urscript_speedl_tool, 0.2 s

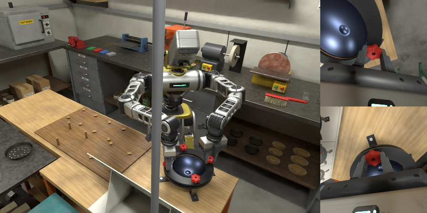R 53 726 740, 1 100 0, -7 0 100, 33. L 244 726 773, 0 100 0, 95 0 31, 33. Base. Camera 823, 1 51 86, 100 -3 0

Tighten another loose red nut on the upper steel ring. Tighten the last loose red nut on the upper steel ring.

speedl(in_tool([0.003, 0.000, 0.000, 0.01, 0.01, 0.24]), a=5) # right
rq_move(254) # right
speedl(in_tool([-0.002, 0.004, 0.000, 0.03, 0.00, 0.25]), a=5) # left
rq_move(255) # left
set_base([0.000, 0.000, 0.00])
